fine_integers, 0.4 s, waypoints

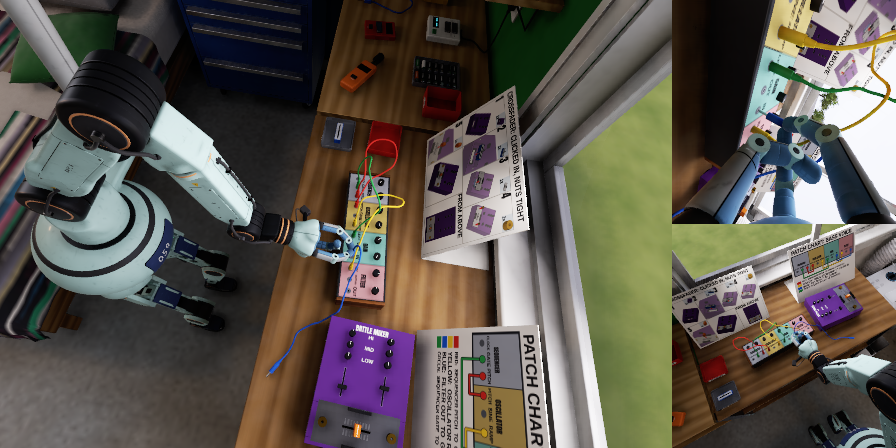R 582 30 984, 93 5 -36, 36 -15 92, 13, tips 0 27 99, 7 3 146, -7 5 146. Base. Camera 555 -274 1759, -1 43 -90, 98 17 6
58246,2997,98413,15913,14202,11445,1284,0,2745,9896,666,309,14609,-700,477,14600,0,0,0

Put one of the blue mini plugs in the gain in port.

58235,2982,97690,15897,14208,11440,0,0,2738,9902,-435,276,14074,351,326,14068,7,6,0
